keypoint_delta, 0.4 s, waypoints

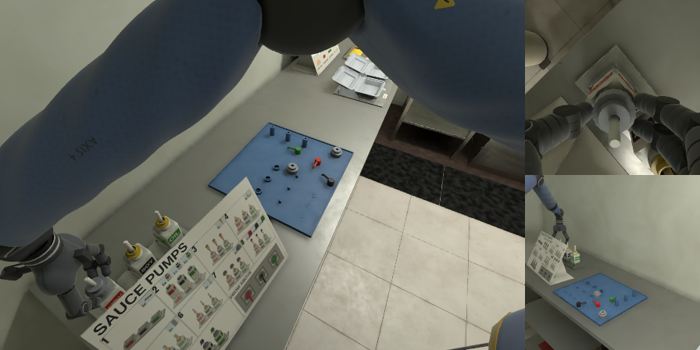R -375 590 194, 1 100 1, -26 0 97, 43, tips 0 -33 177, 15 32 178, -15 33 178. Base. Camera 729, 0 74 67, 100 -1 0

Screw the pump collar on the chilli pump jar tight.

R500500500495500519505500481t500512496i500489497m500488498 B500500500
